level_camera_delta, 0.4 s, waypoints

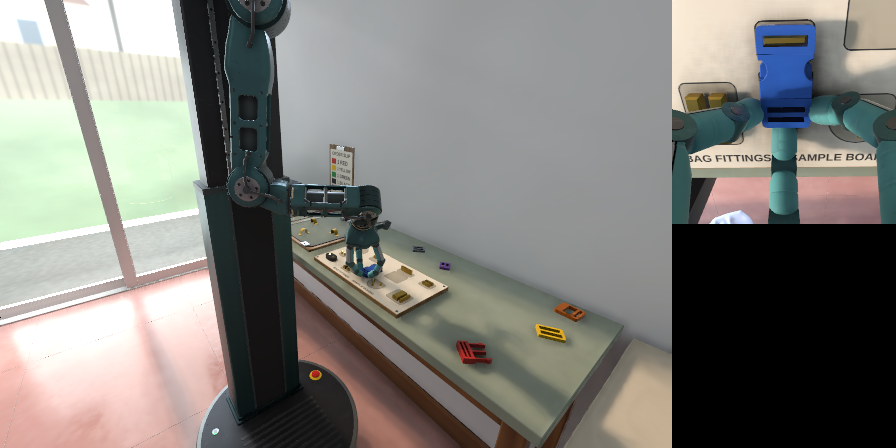R 74 437 756, 3 100 4, 8 3 -100, 21, tips 0 -24 152, 24 14 151, -4 2 151. Base. Camera 463, 0 36 93, 100 0 0

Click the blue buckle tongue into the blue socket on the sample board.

R500501501500500500500t500499500i501500500m499500500 B499500500
